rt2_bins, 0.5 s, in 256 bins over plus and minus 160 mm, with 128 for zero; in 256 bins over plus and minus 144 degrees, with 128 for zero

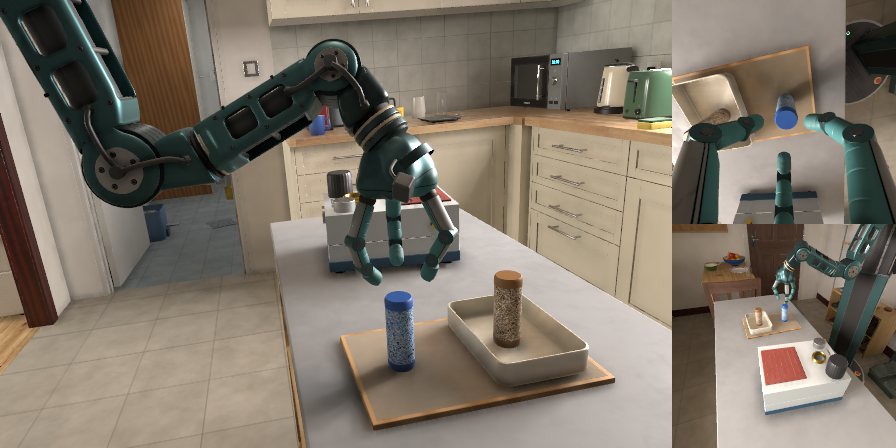R 366 -283 949, 0 0 -100, -27 96 0, 55, tips 0 -36 152, 31 18 153, -31 18 152. Base. Camera -52 -644 1178, 63 72 -29, 73 -68 -8

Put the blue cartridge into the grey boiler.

0 126 128 115 128 128 128 160 128 128 128 128 128 128 128 128 128 128 128 128
